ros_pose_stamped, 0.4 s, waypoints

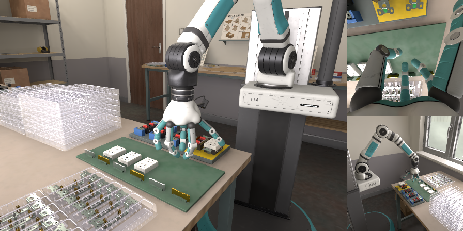R 536 -183 813, -1 -1 -100, 95 33 -1, 28, tips 0 -25 147, 112 -37 129, 14 19 147, -10 13 147, -68 -22 147. Base. Camera 1071 61 1103, -85 -43 -30, -45 89 0
pose: {position: {x: 0.5359, y: -0.1834, z: 0.8125}, orientation: {x: -0.581, y: -0.814, z: 0.004, w: 0.001}}
gripper: {position: 0.0275}
thumb: {thumb_x: 0.0000, thumb_y: -0.0247, thumb_z: 0.1470}
index: {index_x: 0.1121, index_y: -0.0366, index_z: 0.1293}
middle: {middle_x: 0.0141, middle_y: 0.0194, middle_z: 0.1467}
ring: {ring_x: -0.0101, ring_y: 0.0132, ring_z: 0.1466}
little: {little_x: -0.0681, little_y: -0.0224, little_z: 0.1469}
base: {forward: 0.0000, left: 0.0000, turn_left: 0.000}

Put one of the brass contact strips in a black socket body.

pose: {position: {x: 0.6441, y: -0.1363, z: 0.8068}, orientation: {x: -0.749, y: -0.662, z: 0.000, w: 0.001}}
gripper: {position: 0.0279}
thumb: {thumb_x: 0.0000, thumb_y: -0.0248, thumb_z: 0.1470}
index: {index_x: 0.1115, index_y: -0.0364, index_z: 0.1297}
middle: {middle_x: 0.0148, middle_y: 0.0201, middle_z: 0.1468}
little: {little_x: -0.0677, little_y: -0.0224, little_z: 0.1469}
base: {forward: 0.0001, left: 0.0000, turn_left: 0.000}
